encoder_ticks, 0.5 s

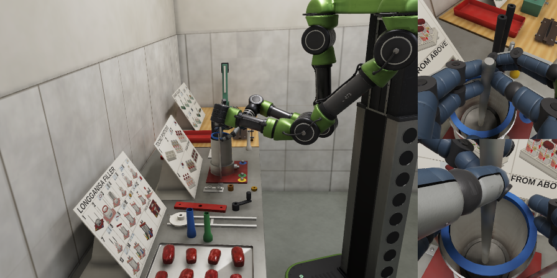R joints 45 -13 120 65 -93 30, 486 -370 1005, 89 -6 -46, -1 -99 12, 85, tips 0 -51 145, 12 48 147, -12 53 146. L joints -40 36 65 69 -92 29, 486 -364 1065, 8 -88 -47, -100 -9 0, 4, tips 0 11 144, 12 -10 146, -12 -10 146. Torso joints 687. Base. Camera 871 1117 1567, -20 -91 -36, -97 23 -5
2560,1898,3411,2784,985,2387,85,0,-51,145,12,48,147,-12,53,146,1594,2455,2784,2832,998,2377,4,0,11,144,12,-10,146,-12,-10,146,687,0,0,2048

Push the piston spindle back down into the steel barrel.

2560,1897,3412,2784,985,2386,69,0,-50,145,12,47,147,-12,49,146,1591,2498,2888,2826,936,2532,0,0,-10,133,12,7,137,-12,7,138,687,0,0,2048
